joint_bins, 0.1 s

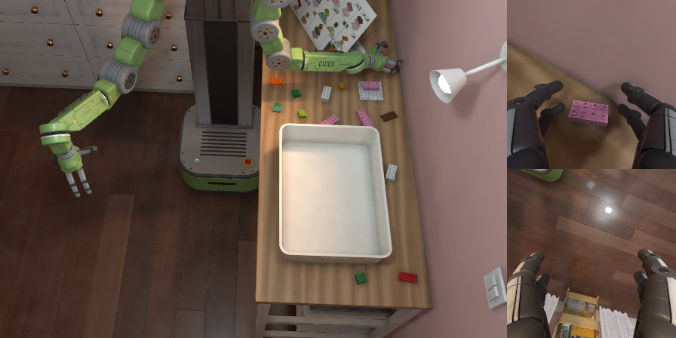R joints 25 36 21 52 127 139 81, 587 -436 158, 0 0 -100, 94 35 0, 126, tips 18 -74 147, 18 74 147, -18 74 147, -18 -74 147. L joints 95 -10 18 78 119 43 -43, -75 711 52, -52 73 -44, 82 58 0, 81, tips 18 49 147, 18 -48 146, -18 -48 146, -18 48 147. Torso joints 721. Base. Camera 1351 134 1648, -48 1 -88, -3 100 3

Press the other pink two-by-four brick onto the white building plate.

128 128 128 128 128 128 128 255 128 128 128 128 128 128 128 128 128 128 128 128 129 130 126 125 126 125 132 146 128 124 128 128 132 128 128 132 128 128 125 128 128 128 128 128
